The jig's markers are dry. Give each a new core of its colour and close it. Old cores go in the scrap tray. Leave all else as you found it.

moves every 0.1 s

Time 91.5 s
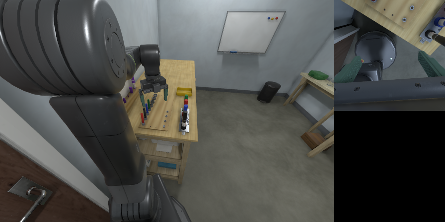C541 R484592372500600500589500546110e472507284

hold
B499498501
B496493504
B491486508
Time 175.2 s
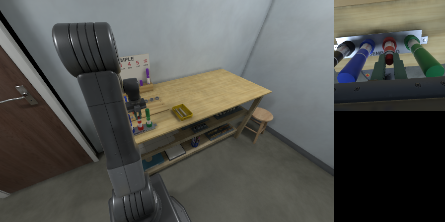C541 R454633387500600500590500543014e460515316

hold
hold
hold
R500500499500500500527
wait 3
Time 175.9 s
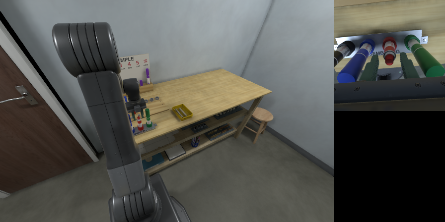C541 R454634386500600500590500543041e460515316

hold
hold
R498500503
R494502512
R488504524
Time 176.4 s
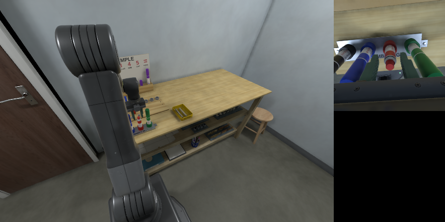C541 R452634390500600500590500543041e459516318

R482506536
R478507544
R477507548
R476507548
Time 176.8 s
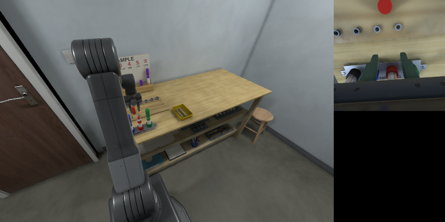C541 R443637410500600500590500543041e453525332

R476507547
R479506542
R485504531
R490502519
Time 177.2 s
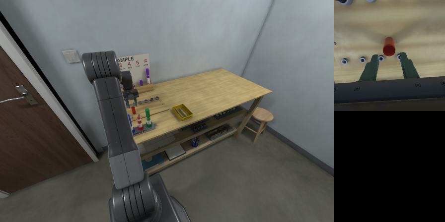C541 R435640425500600499590500543041e447536344

R496500508
R499500502
hold
hold
R501505499
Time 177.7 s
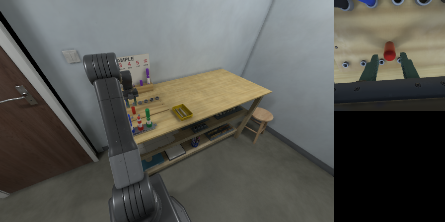C541 R434640427500600500590500543041e447538346

R501512499
R500519499
R500521498
R500518499
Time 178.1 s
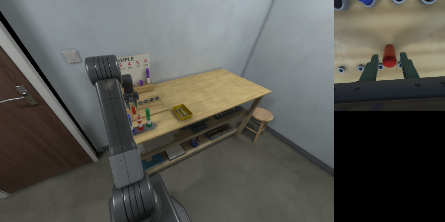C541 R434648427500600500590500543041e446540349

R501513499
R500507499
hold
R500499499
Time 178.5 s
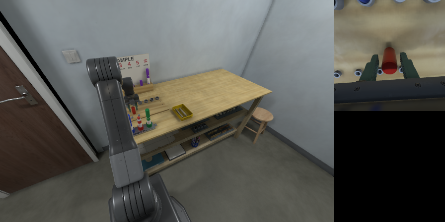C541 R434651427500600500590500543041e445542350

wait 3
R500499499500500500460
hold
hold
R500499499
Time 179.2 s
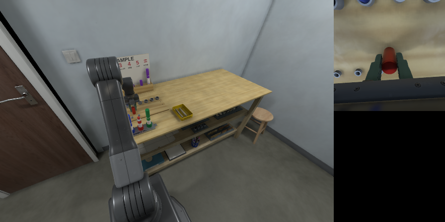C541 R434651427500600500590500543026e445542350

hold
hold
R500494499
R501485498
R503474494
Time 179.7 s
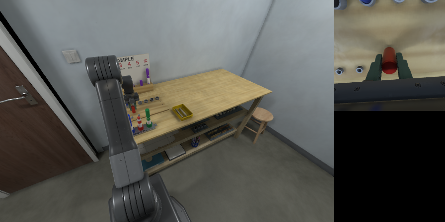C541 R435647426500600500590500543026e446540349

R506466487
R510462478
R514465470
R518471464
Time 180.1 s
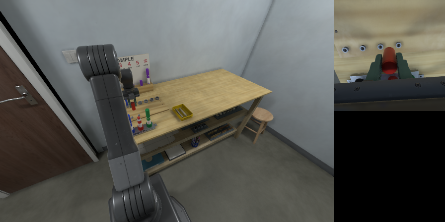C541 R439632417500600500590500543026e450530338

R519477460
R520480458
R520481458
R520482459
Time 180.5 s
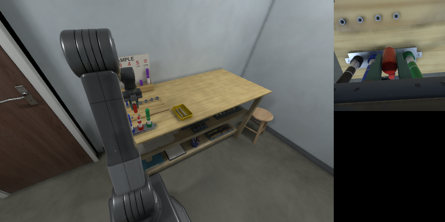C541 R448624399500600500590500543026e457519322

R519484461
R516489467
R511497477
R506501487
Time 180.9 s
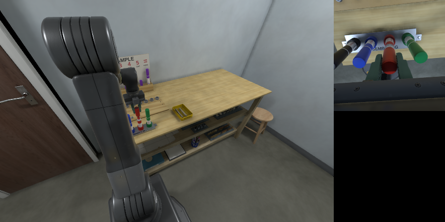C540 R453620388500600500590500543026e462513310

hold
hold
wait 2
R500506499
R500513499
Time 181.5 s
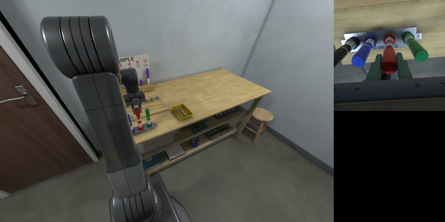C541 R454621387500600500590500543026e462513309

R500516499
R500515499
R500513499
R500511499
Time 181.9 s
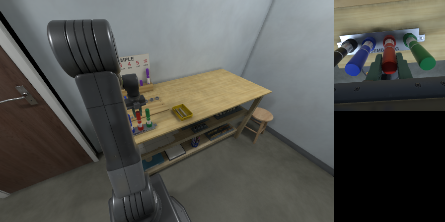C541 R454628387500600500590500543026e461514313

R500511499
R500513499
R500511499
R500508499
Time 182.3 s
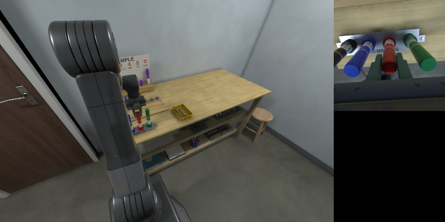C540 R454629387500600500590500543026e460514314

R500505499
R500503499
R500502499
R500501499
R500500499
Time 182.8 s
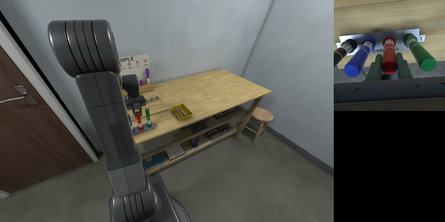C541 R454629387500600500590500543026e461514313

hold
hold
hold
R500500499500500500515
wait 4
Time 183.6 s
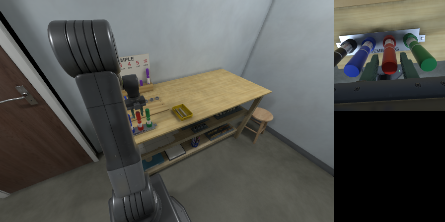C541 R454629386500600500590500543041e461514313

hold
R500498500
R500489499
R500479499
R500475499
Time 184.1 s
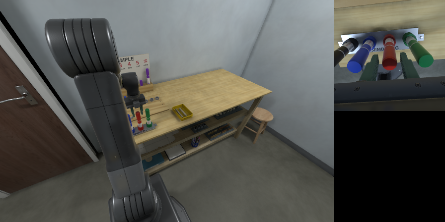C541 R454624386500600500590500543041e461513310

R500477499
R500486499
hold
hold
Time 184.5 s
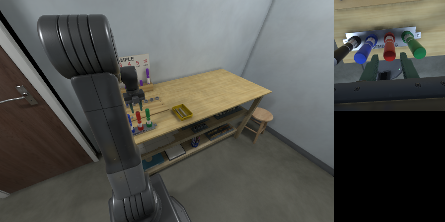C541 R454618387500600500590500543041e462512307

hold
R496492497
R491484494
R488479492
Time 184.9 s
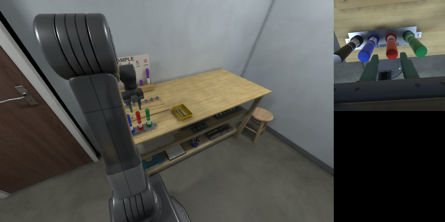C541 R452615386500600500590500543041e462512305

R487477492
R485476492
R484479491
R483490491
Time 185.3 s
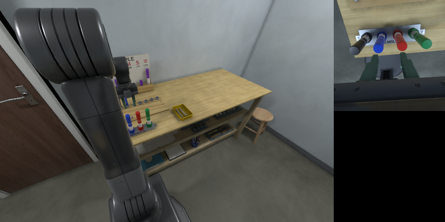C541 R446606382500600500590500543041e463510299

R484503492
R488516494
R493524496
R497528498
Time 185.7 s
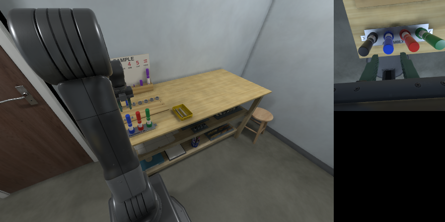C541 R440611380500600500590500543041e461510300

R499528498
R500528499
R500528499
R500528500
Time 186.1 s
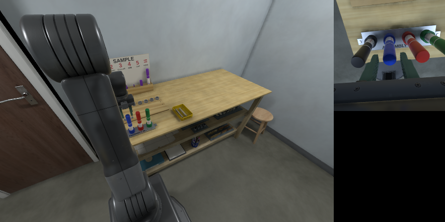C541 R440623380500600500590500543041e458512306

R500528499
R501524499
R501519499
R500510499
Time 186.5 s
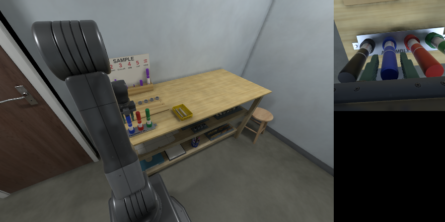C541 R440634380500600500590500543041e455515311

R500503499
hold
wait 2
R500500499500500500460
hold
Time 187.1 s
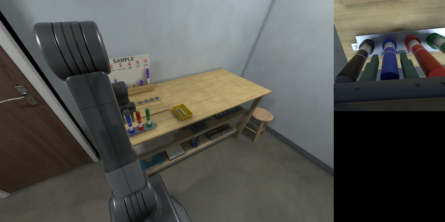C541 R440635380500600500590500543041e455515312

hold
hold
hold
hold
hold
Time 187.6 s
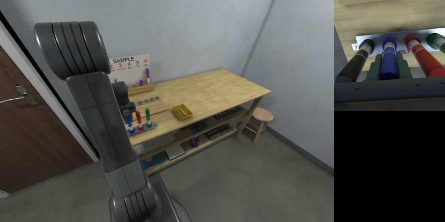C541 R440635380500600500590500543026e455515312

R500501499502500497500
R500502499504500494500
R500502500505499491500
R500503500505499490500
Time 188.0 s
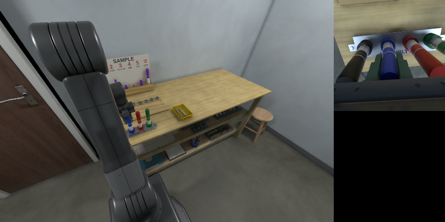C541 R439635380505600503589494544027e453515311

R499503499505500490500
R499503499506501488500
R499503499506501489500
R498502499505500490500
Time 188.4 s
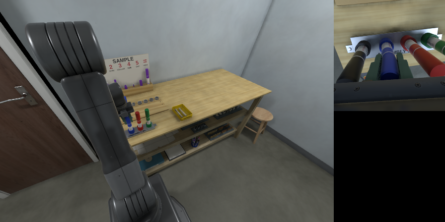C541 R439635380511599506589488543027e452515311

R498500499503500493500
R498498498
R498495498501500497500
R498492498501500498500
